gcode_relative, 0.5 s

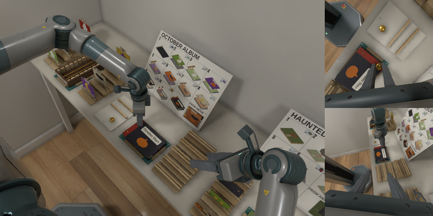R 517 -300 261, -3 64 -76, 93 -26 -26, 60. L 577 58 47, 0 0 -100, 67 74 0, 21. Base. Camera 171 -423 922, 47 41 -78, 70 -71 5

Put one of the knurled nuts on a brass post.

T2 G91 G1 X0.7 Y0.2 Z-0.1 A0.0 B0.0 C28.8 S35.9
